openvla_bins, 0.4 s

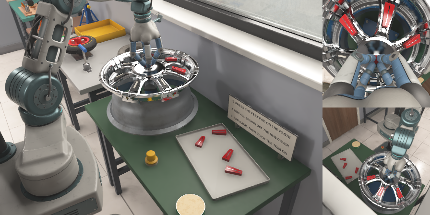R -51 -174 1132, 8 81 59, 17 57 -80, 13, tips 0 -16 157, 15 0 157, 0 16 157, -16 0 158. Base. Camera 747, -7 -81 -58

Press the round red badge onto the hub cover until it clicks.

132 100 100 130 122 121 102 128 108 128 150 128 127 128 146 127 109 128 127 128 128 128
